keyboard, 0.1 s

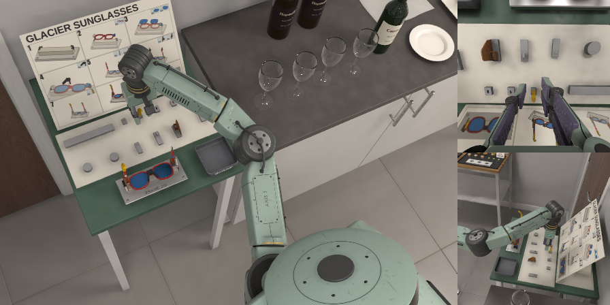R -138 1312 777, 0 100 0, -89 0 -45, 28. Camera 1372, 8 89 45, 100 -9 0

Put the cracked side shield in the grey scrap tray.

> d11 r7 s18
